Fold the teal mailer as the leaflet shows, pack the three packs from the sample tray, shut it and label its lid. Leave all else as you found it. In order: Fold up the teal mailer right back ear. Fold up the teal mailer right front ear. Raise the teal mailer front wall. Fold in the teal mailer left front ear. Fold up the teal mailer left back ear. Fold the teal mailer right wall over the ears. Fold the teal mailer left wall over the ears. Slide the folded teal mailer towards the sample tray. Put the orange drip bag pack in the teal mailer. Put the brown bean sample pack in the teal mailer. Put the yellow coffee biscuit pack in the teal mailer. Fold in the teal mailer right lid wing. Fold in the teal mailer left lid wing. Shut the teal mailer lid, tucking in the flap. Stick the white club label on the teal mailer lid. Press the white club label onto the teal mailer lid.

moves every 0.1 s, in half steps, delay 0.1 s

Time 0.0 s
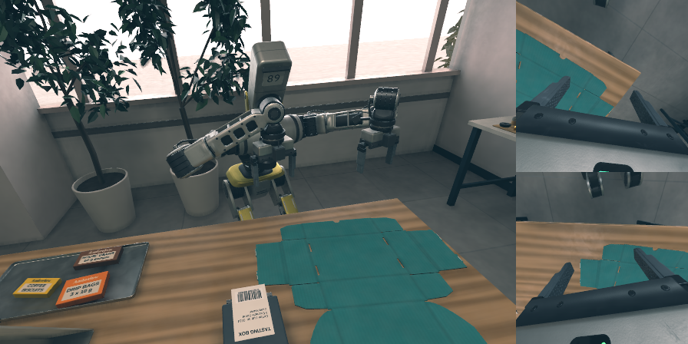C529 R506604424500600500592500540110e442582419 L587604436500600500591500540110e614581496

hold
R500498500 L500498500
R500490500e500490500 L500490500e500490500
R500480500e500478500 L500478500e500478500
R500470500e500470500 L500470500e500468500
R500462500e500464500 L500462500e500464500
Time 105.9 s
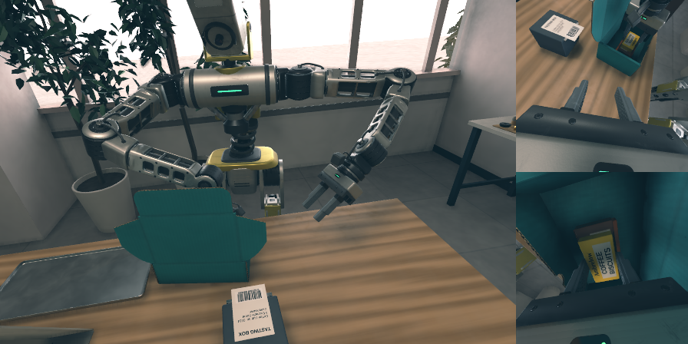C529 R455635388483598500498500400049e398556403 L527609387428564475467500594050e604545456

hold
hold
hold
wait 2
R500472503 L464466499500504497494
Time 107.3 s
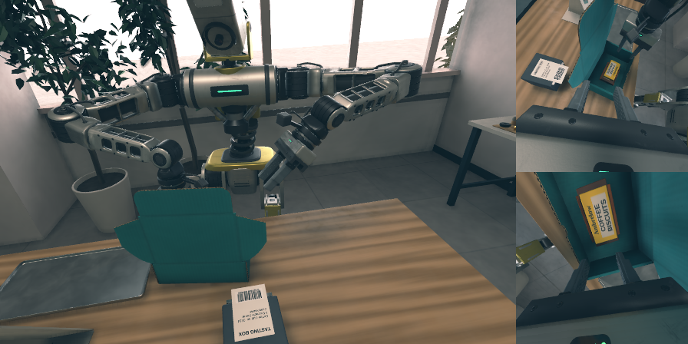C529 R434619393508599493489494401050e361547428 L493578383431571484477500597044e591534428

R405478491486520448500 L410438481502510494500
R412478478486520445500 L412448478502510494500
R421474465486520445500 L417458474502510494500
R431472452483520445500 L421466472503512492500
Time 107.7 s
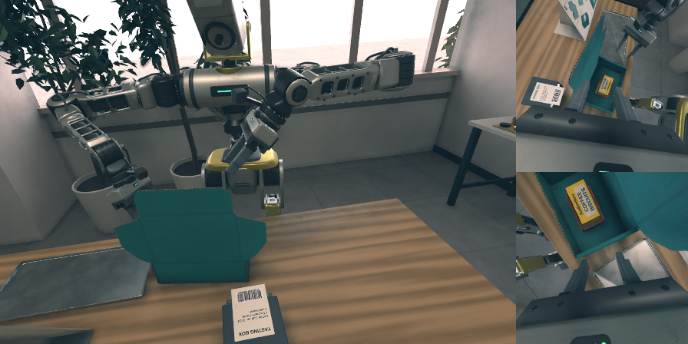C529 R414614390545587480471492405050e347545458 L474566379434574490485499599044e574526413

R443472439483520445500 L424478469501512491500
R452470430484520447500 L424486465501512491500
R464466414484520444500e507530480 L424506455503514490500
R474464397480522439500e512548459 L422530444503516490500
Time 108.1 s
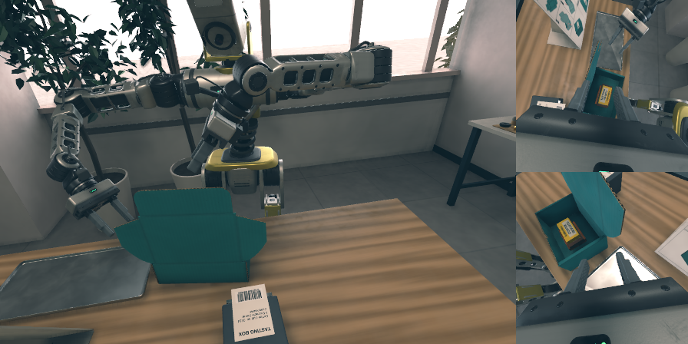C529 R402608376570560462454497411050e346548461 L457562371438579498494498600044e553524402

R484474417485518452500e514544461 L443534453501512491500
R493484458491508479500 L475518477501506496500
hold
hold
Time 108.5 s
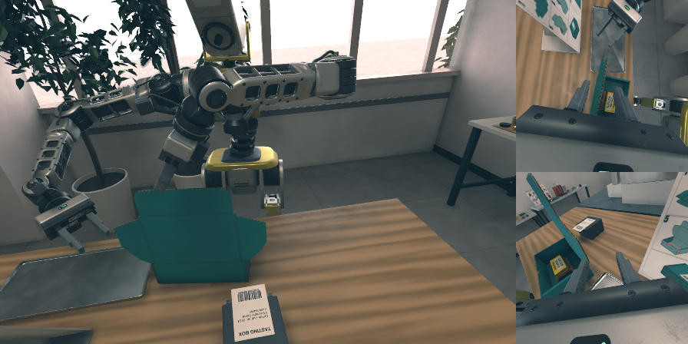C529 R399603362579536450446502416050e348554455 L447567364443582504502496600044e540527399

hold
hold
R510502470500504500500 L498534503
R525502442 L496566505500500500496
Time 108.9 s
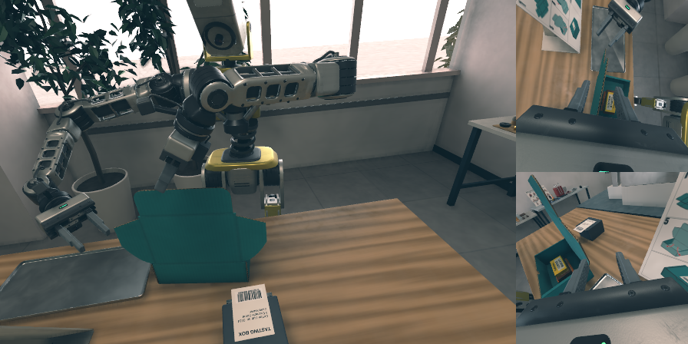C529 R399603363579536450446502416050e348554455 L447567364443582504502496600044e541527399

R564502445501486498500 L496570502
R590500469501466498500 L499550502500500500480
R565500488500472500500 L500526503
L502510501499500502480
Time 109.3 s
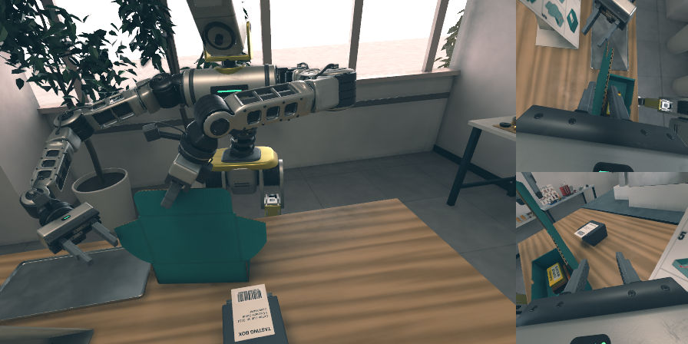C529 R411603353584535459455503411050e354559442 L446580365443582504502496600020e541533398

L500502500
hold
hold
L500504500
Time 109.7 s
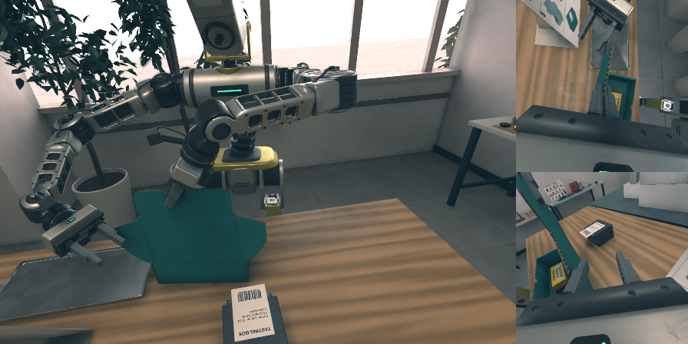C529 R414603352586535463459503409050e356560440 L447581365443582504502497600002e541534398

R499500504500498500500 L500508500500500500500
R497498535500484500500
R496498564500470500500
R511500567501462498500
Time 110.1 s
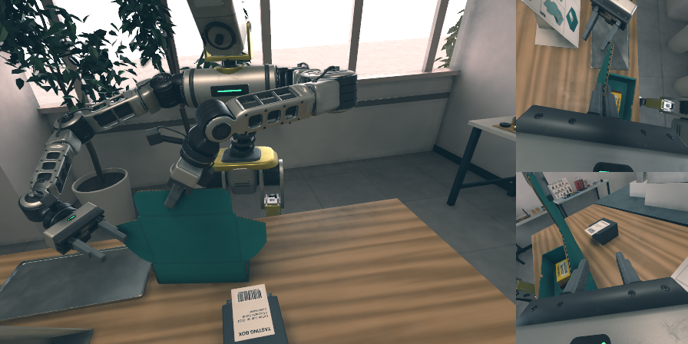C529 R414603357588535469466503406049e355560441 L447581365443582503502497600002e541534398

R530500557501460498500e507498483
R548500543501464498500
R558500532500470500500
R561500518500480500500
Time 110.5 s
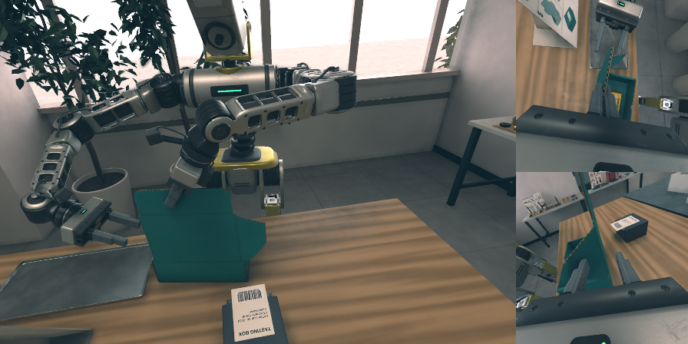C529 R421603368594534494492503400049e356559439 L447581365443582505503496600002e541534398

R560500502
R557500487
R548500478500500500460
R534500480498502499460
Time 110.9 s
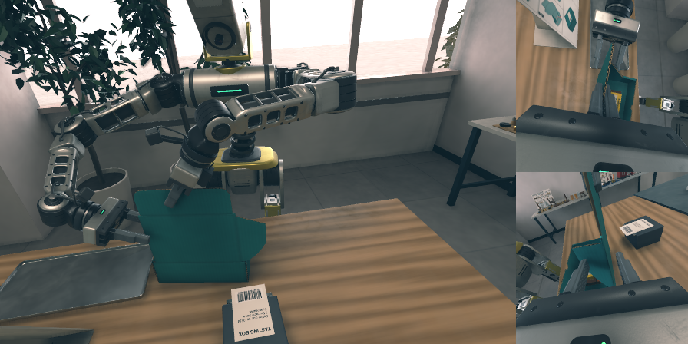C529 R433603368594535500499503400041e360561433 L447581365443582504502497600002e541534398

R520500490498502499460
hold
R507500500
R507502500
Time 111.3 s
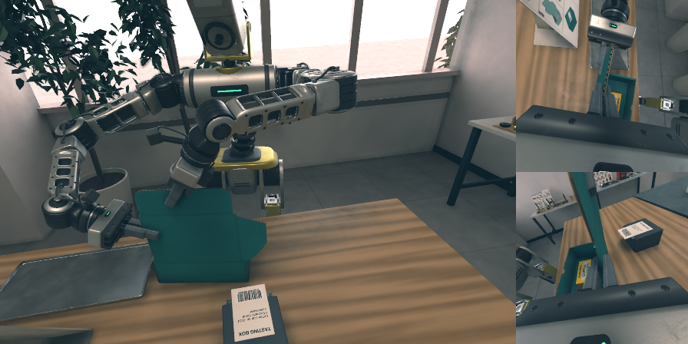C529 R435603367594534499498503400006e361562432 L447581365443582504503497600002e541534398

R507504500
R507506500
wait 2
L498504496500498500540
L498494496500498500540
L498462496500498500540
L504428495500498500540
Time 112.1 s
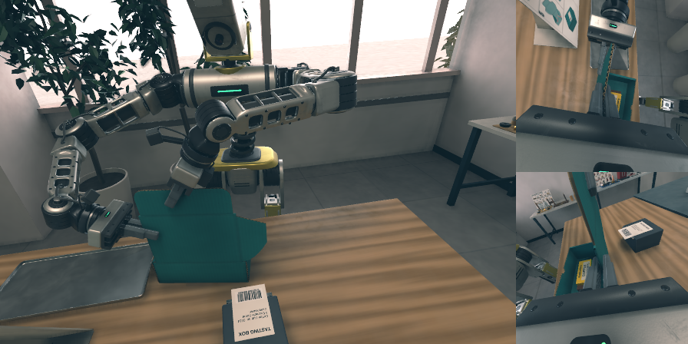C529 R436603366594534500499502400006e362562432 L447581365443582505503496600002e541533398

L532412496498498503540
L577448499499498502524
L600498499499492509500e606506528
L606538503497484518500e625530539
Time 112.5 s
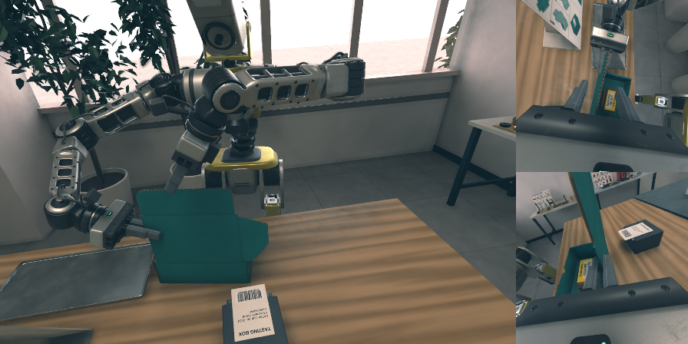C529 R436603367594534499498502400006e362562432 L457566364442581502501498600050e554528402

L607560506496480522500e627546553
Re500496497 L605562505494480522500
L602564503495478524500
L602564500494474525500
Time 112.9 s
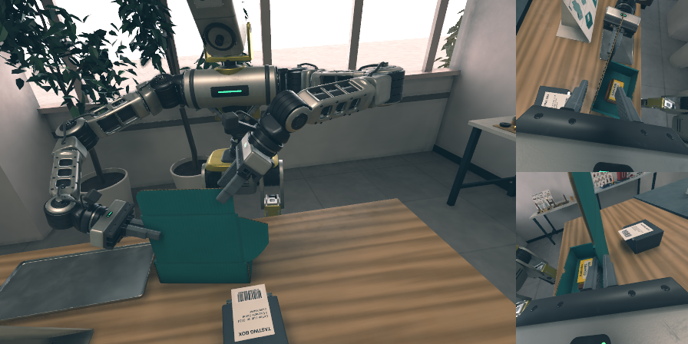C529 R436603366594534499498502400006e361562431 L478577365431572491488501599050e575536412

L598570495493472530500
L591570490491470533500
L572564486492470531500
L552556483493472530500e522548551
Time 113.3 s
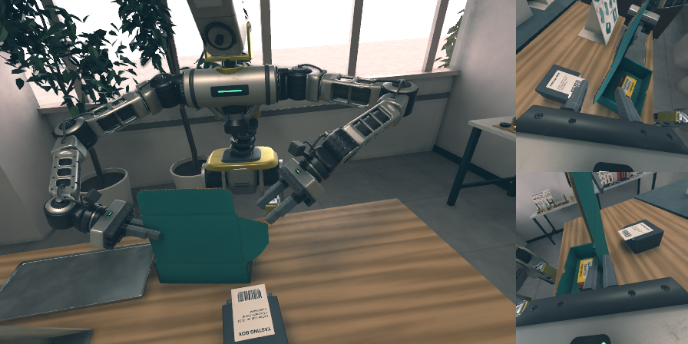C529 R436603367594534499498502400006e361562431 L501594364420552469464501593050e594552434

L543554479493472530500e511550540
L522540459493476520500e493550512
L491520437497484508500
L442506443499508502500
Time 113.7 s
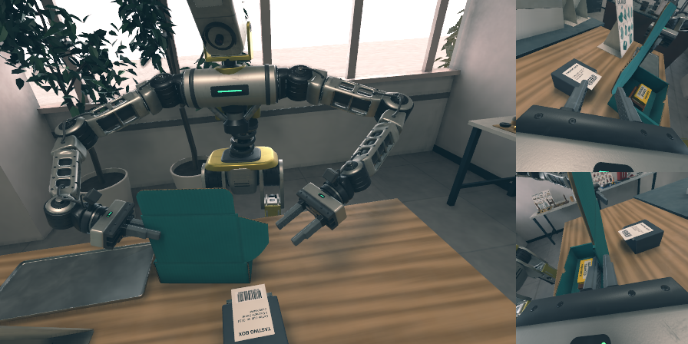C529 R436603367594534499498502400006e361562431 L509603359420536453449497586050e595560439

L408500467500532500500
L423500486500532500500
L466500495
hold
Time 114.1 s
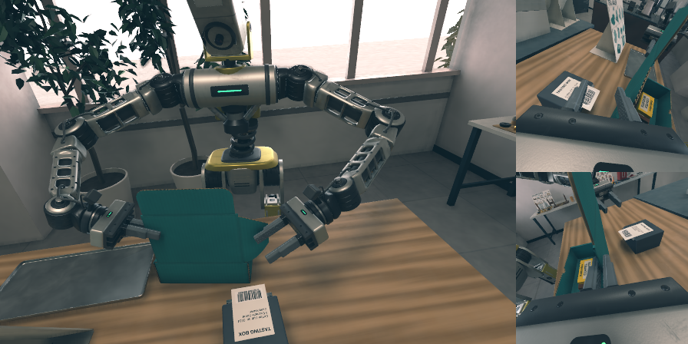C529 R436603367594534499499502400006e361562431 L494604350413535465462497592050e584566425

L499498502500500500500
L500500500
hold
L504500525500512500500
